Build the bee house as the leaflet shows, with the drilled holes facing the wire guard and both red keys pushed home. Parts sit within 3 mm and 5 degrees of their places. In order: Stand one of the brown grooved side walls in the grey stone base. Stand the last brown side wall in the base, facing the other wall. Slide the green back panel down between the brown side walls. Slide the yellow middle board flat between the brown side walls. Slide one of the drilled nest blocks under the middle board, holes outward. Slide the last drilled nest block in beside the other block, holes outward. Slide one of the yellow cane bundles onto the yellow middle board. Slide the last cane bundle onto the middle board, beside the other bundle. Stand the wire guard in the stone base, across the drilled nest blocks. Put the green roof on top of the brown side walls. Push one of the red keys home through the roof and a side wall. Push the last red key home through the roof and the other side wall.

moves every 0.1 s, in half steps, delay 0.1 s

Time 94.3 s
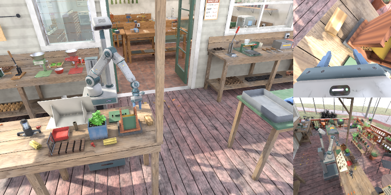C531 R479733591509590458450467420072e422613638

R537482487504446527500
R536482485505446526500
R533482485506444524500
R532482484506442524500
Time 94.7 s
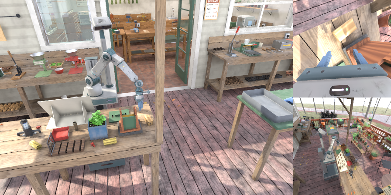C531 R487729588507593463491464407072e420616628

R530484482508442523500
R530486482509444521500
R529488481509444519500
R529488481511442517500
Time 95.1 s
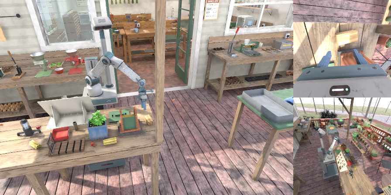C531 R493726585505596471533471410072e419620618

R527490479509440516500
R525492479511440514500
R523494478510440513500
R522494477511442512500
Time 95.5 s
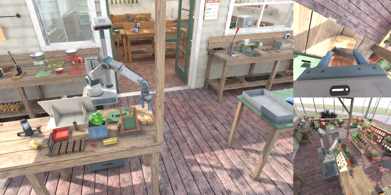C531 R498724581504598480570483431072e419627609

R522496477510440510500
R519500476511440509500
R518504475510440507500
R516506474510440507500
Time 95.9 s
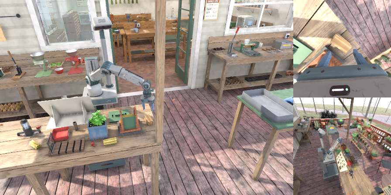C531 R503723576503599489593493465072e420635602

R513510471510440504500
R511516471510440504500
R506528469507442504500
R505540470507444504500
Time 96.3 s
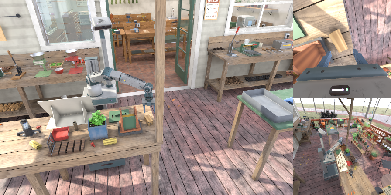C531 R506725570502600497600498506072e422645596

R502554476506454503500
R499560482504468502500
R499550490501482501500
R500532497
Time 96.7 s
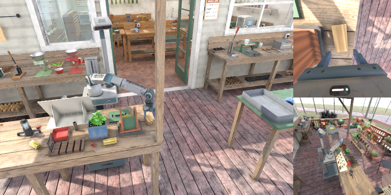C531 R506736566500600502594499534072e425657592

R500514500
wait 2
R500500500
hold
R500508500
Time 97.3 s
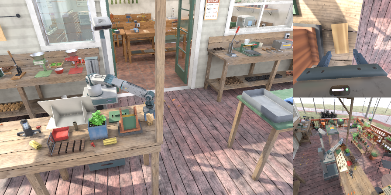C531 R506739565500600501594500535072e426659592

R500514500
R499526501
R497536500
R497542500
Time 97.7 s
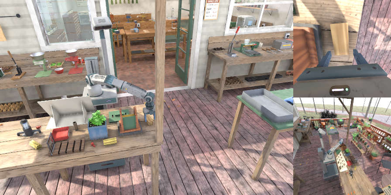C531 R506743566500600501594499535072e426661591

R499540499
R500532500
R500522500
hold
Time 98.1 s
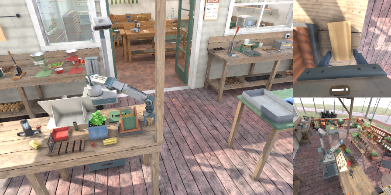C531 R506751565500600501594500535072e427665591

hold
hold
R499500501500500500460
R499500501500500500460
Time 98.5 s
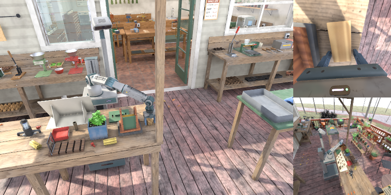C531 R506751565500600501594499535070e427666591

R500500500500500500460
R500500500500500500490
R500488500500500500490
R500470500500500500490
R500464500
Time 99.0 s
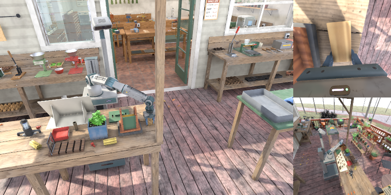C531 R506751565500600501594500535050e427665591

R499478501
hold
hold
R496484501500506500500
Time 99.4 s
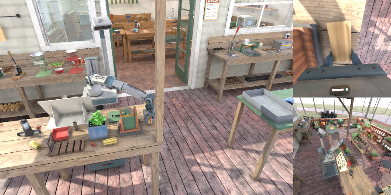C531 R506746565500600501594500535050e426663591

R491466505500512500500
R480444514501526501500e475454497
R470434523503540503500
R464436529504552502500
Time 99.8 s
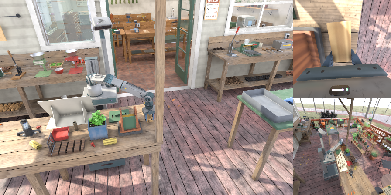C531 R504741567500600501596500527050e424657591

R462448533503556503500
R462458536501560501500
R462466536501560501500
R462470536500560500500
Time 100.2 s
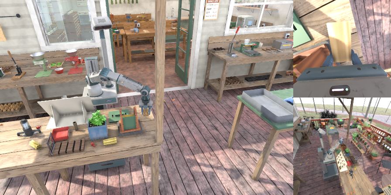C531 R497730573499600503599501488050e417643593

R462476536500560500500
R465478536500562500500
R465482533500562500500
R467484532499560499500
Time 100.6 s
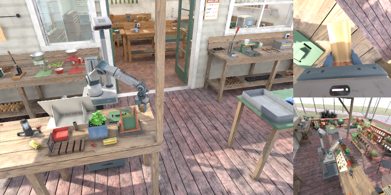C531 R489725580501600502585501448050e411630598

R465488530497560497500
R464490532499562496500
R465492530500562497500
R465494530500560497500
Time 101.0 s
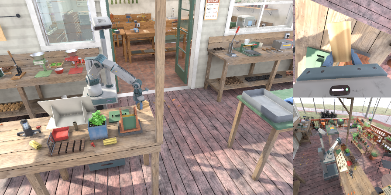C531 R482722587503600500555498417050e406620605

R467498529500560497500
R465500527500560494500
R464502526500560494500
R463504524502562496500
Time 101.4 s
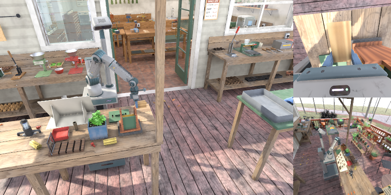C531 R475722592505600498515497401050e403613613

R461506523503562497500
R463510522503560497500
R460512522502560496500
R460516522502560496500
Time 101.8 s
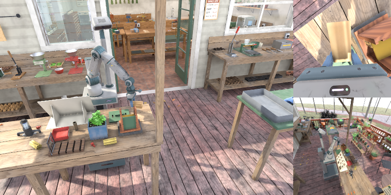C531 R467724597507600496472498404050e401607620

R460518519503560497500
R457522516504560499500
R457524513506560500500
R456528512504560502500
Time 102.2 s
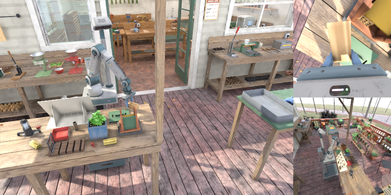C531 R458728601507600495434501425050e400604626

R456532506506560503500
R458534496507558504500
R461536482506554506500
R471532470504540504500
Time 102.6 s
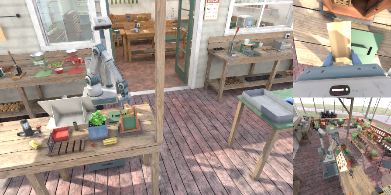C531 R450734602503600497409502459050e402605627

R484526463503526503500
R494516467501512501500
R501508477
R502502490499500501500
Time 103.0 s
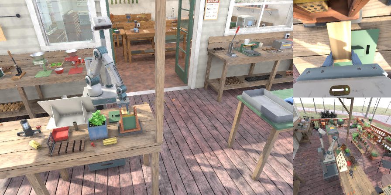C531 R446740595500600500402500479050e405609622

hold
hold
hold
R502498496
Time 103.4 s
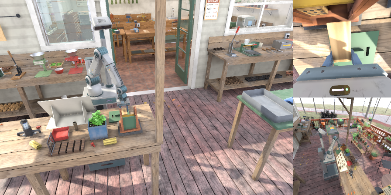C531 R446740594500600499402499479050e406609622

R503498492
R505500487
R503500489
R500500489
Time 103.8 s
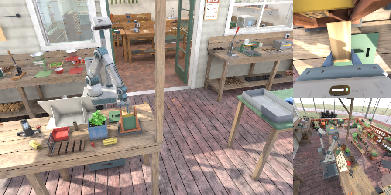C531 R447740592500600499402499479050e406610621

R500498489
R502500487
R502500487
R500500489
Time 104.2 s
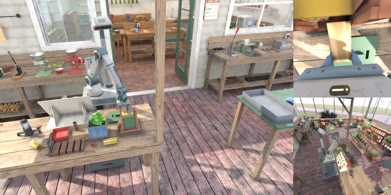C531 R447740590500600499402499479050e406610620

R499498487
R502498487
R502498487
R502500487
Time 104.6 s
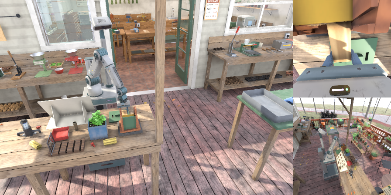C531 R448740587500600499402500479050e406611618

R500500489
R500500492
hold
hold
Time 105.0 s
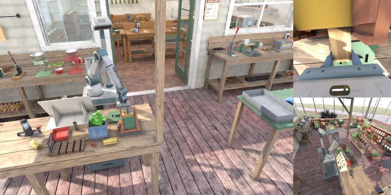C531 R448740585500600499402500479050e406612617

hold
R502498490
R503498477
R505500465
R505504462e498514474
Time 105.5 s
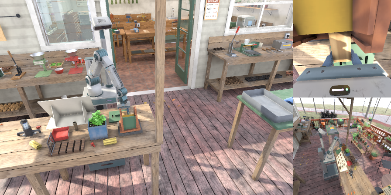C531 R449740582500600499402499479050e406612616

R504504469
R502504482
hold
hold
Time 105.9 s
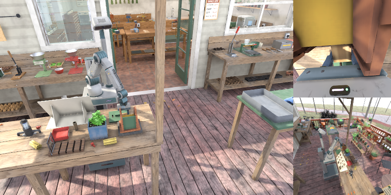C531 R450741577500600499402500479050e406615612

hold
R499500499499500501512
hold
hold
hold
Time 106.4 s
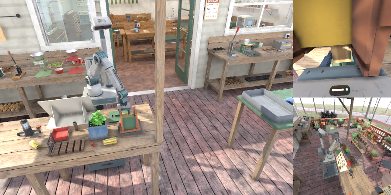C531 R450741577499600499402499479062e407615612

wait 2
R497500514
R494498528499500499500
R493498539492500497500
R495498538483500497500
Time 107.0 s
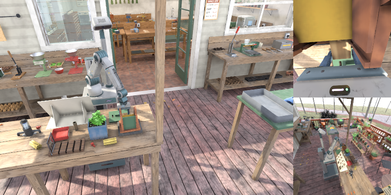C531 R449741580500600498402500479062e406614614

R497498525469500494500
R500496508458500493495
R501492501458500490500e554492606
R503492500463500493500e558506608
